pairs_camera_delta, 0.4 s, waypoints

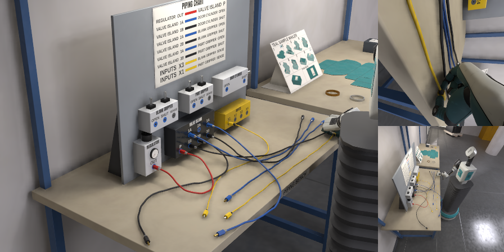R 643 40 2291, 40 43 81, -82 -23 53, 5, tips 17 32 106, 18 60 107, 7 44 74, -10 40 66, -22 39 60. Base. Camera 963, -1 -92 -40

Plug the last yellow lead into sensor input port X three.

position x=+3 y=+3 z=+1 rotation rx=-0.2 ry=+0.3 rz=-0.2 grip=-5 thumb thumb_x=+2 thumb_y=+19 thumb_z=-10 index index_x=+3 index_y=-17 index_z=-10 middle middle_x=+0 middle_y=+0 middle_z=-5 ring ring_x=+0 ring_y=+0 ring_z=-5 little little_x=+1 little_y=+1 little_z=-4 | base forward=+0 left=-1 turn_left=+0.0
